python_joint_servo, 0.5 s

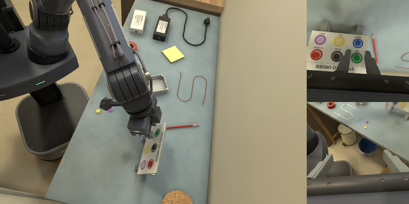R joints -6 8 1 112 35 61 80, 377 -58 202, 0 77 -64, 100 -1 -1, 110. L joints -2 37 -6 72 -34 60 58, 609 321 112, 22 24 -95, -74 67 0, 30. Torso joints 476. Camera 769 166 656, -38 33 -86, 50 86 11
right.servo_j([-0.101, 0.137, 0.009, 1.960, 0.605, 1.065, 1.391])
right.gripper.move(0.110)
left.servo_j([-0.041, 0.644, -0.097, 1.253, -0.600, 1.054, 1.020])
left.gripper.move(0.030)
torso.move(0.476)

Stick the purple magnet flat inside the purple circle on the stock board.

left.servo_j([0.017, 0.451, -0.076, 1.504, -0.270, 0.997, 1.355])
